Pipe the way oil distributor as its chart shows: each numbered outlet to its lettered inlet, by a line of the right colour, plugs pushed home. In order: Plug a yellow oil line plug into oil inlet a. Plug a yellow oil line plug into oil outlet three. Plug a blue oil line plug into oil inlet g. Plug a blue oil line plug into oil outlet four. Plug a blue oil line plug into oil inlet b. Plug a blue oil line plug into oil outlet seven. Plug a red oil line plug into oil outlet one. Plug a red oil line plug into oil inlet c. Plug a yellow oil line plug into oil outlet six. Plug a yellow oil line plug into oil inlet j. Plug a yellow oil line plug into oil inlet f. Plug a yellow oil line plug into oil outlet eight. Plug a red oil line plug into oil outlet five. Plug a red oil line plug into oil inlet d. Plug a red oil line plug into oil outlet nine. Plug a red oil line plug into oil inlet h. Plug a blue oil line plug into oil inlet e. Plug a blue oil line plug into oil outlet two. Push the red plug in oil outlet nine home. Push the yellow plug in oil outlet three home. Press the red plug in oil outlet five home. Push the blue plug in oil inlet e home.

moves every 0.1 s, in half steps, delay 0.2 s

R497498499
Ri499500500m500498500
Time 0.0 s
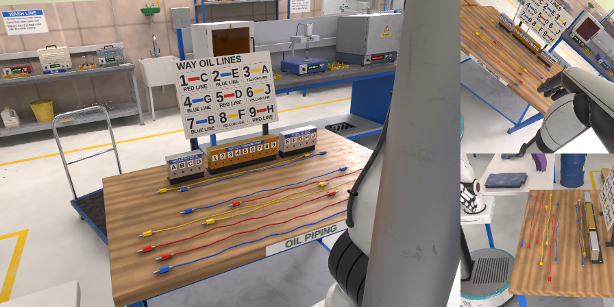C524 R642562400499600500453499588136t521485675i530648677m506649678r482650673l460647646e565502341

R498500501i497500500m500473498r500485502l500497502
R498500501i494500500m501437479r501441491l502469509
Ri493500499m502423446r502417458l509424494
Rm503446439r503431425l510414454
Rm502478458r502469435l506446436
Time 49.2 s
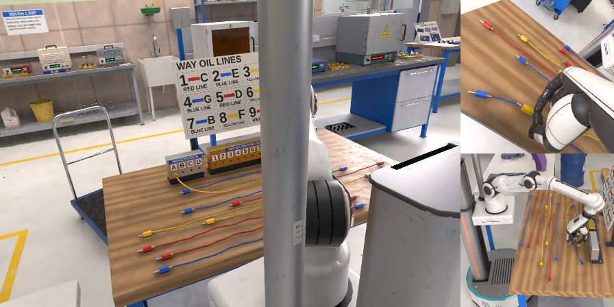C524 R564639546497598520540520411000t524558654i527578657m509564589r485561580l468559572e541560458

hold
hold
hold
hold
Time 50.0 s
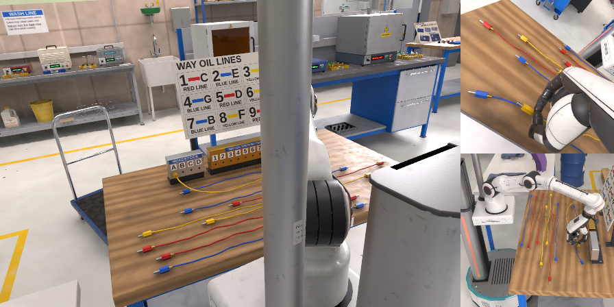C524 R564639546497598520540520410000t524558654i527578657m509564589r485561580l468559572e541560458

Ri501490495
hold
hold
hold
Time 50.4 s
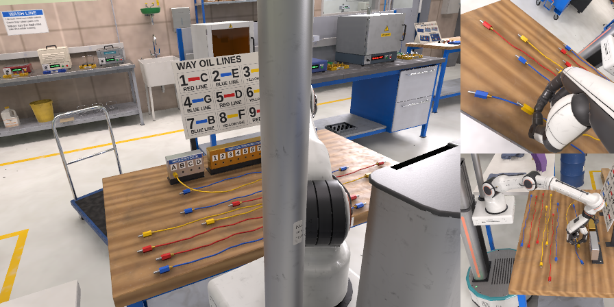C524 R564639546497598520540520410000t524558654i526577657m509564589r485561580l468559572e541560458

R493496493500496500500
R487494487498492501500
R478490481497486499500
R472486475499478498500
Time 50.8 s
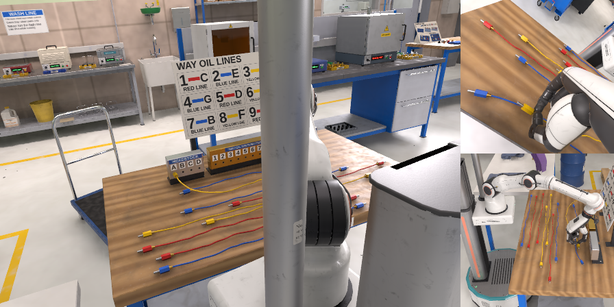C524 R562639545496598520543520412000t524558654i526577657m509564589r485561580l468559572e540557457

R464482469498472497500
R459480462496466498500
R454482458493464497500
R454484458495464496500
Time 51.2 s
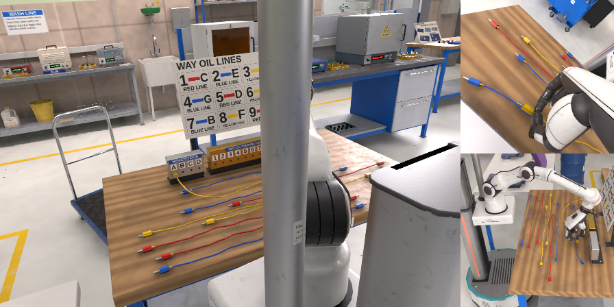C524 R555636538494598517561517422000t524558654i526577657m509564589r485561580l468559572e535543450

R453486459495462496500
R453484459495462496500
R453486459495464496500
R453488459497464495500
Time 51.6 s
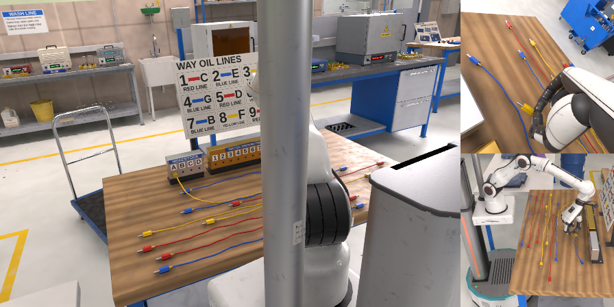C524 R545633529492599512581513443000t524558654i526577657m509564589r485561580l468559572e529531440

R454490461497464495500
R454490461498464497500
R453492459498464497500
R454492458497464495500
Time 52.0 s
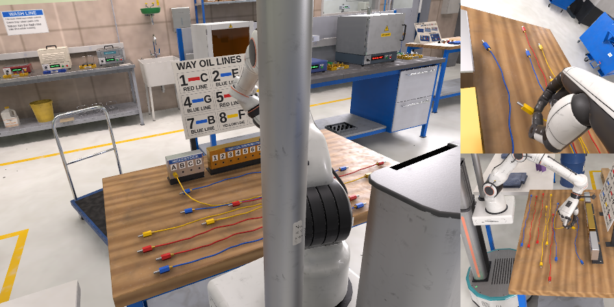C524 R534631521493599508594510468000t524558654i526577658m509564589r485561580l468559572e524521429

R456494459497462495500
R453496459500462496500
R453498459500464496500
R453500459500464496500
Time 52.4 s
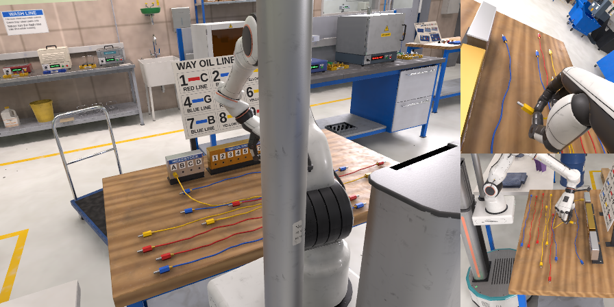C524 R524631512495600505600506496000t524558654i526577658m509564589r485561580l468559572e521515419

R454500461500464496500
R457500461501466497500
R464502466501470497500
R471502473501476497500
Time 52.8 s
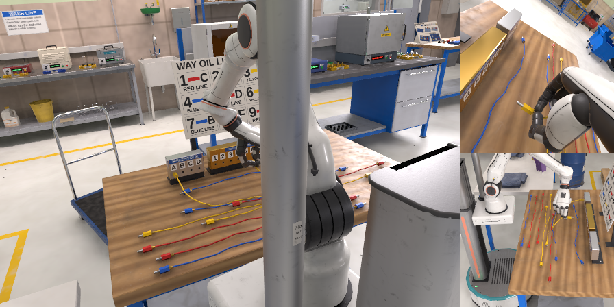C524 R514631503497600504597502524000t524558654i526577658m509564589r485561580l468559572e520510409

R479500482500484500500
R487498487498490501500
R496500493
hold
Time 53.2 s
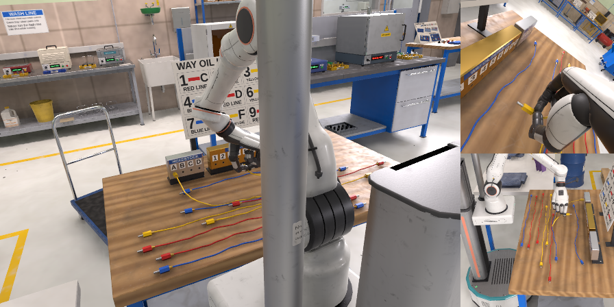C524 R509631499498600504593500537000t524558654i526577658m509564589r485561580l468559572e520508405

hold
Rt501507497i502490493
R501498497
hold
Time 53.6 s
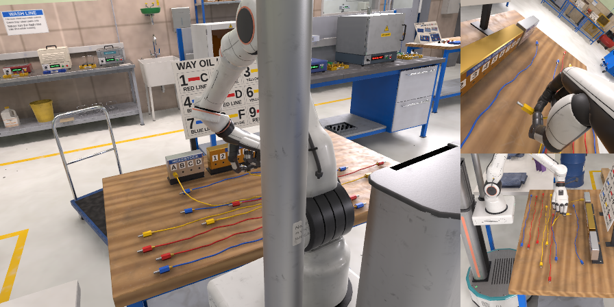C524 R508632499498600503593500538000t524558654i526577657m509564589r485561580l468559572e520508405

R499500506
R493504519500498500500
R483512541
R472520568499498498500
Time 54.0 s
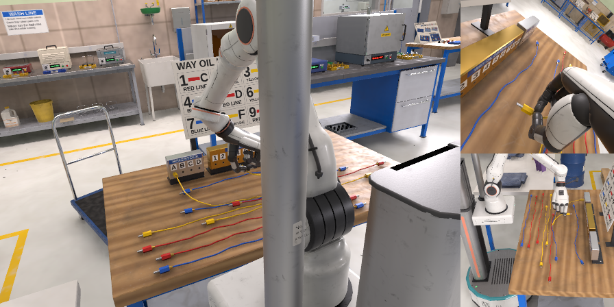C524 R507632501498600503592501538000t524557655i526577657m509564589r485561580l468559572e519509406

R470522576499496498500
R476518563
R485508540
R493502519
